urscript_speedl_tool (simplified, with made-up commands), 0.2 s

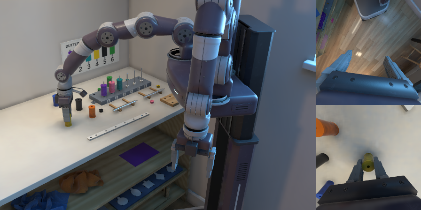R -394 858 1415, 0 100 0, 4 0 -100, 33. L 124 665 823, 0 100 1, 95 0 -31, 94. Base. Camera 1704, 2 48 88, 100 -4 0

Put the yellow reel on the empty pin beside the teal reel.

right: speedl(in_tool([0.003, -0.004, -0.044, 0.00, 0.01, 0.04]), a=5)
right: rq_move(191)
left: speedl(in_tool([0.000, 0.000, 0.000, 0.00, 0.00, 0.00]), a=5)
left: rq_move(0)
set_base([0.000, 0.000, 0.00])
